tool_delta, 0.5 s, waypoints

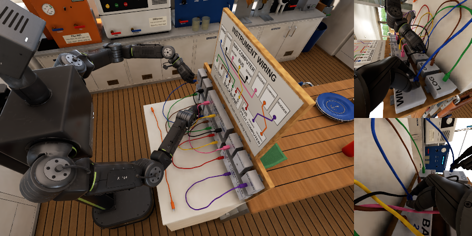R 122 798 576, 67 74 12, -18 0 98, 3, tips 12 28 105, 14 49 106, 5 37 53, -8 36 47, -18 35 43. L 81 682 742, 66 74 15, -23 0 97, 3, tips 13 -29 105, 13 -50 107, 5 -38 54, -8 -36 47, -19 -35 43. Base. Camera 1661, -1 82 58, 100 1 0

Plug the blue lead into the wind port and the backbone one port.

R497500502501500501497t502516495i502483493m500500500r500500500l500499500 L498500501499501500497t501488496i502512496m500500500r500500499l500500500
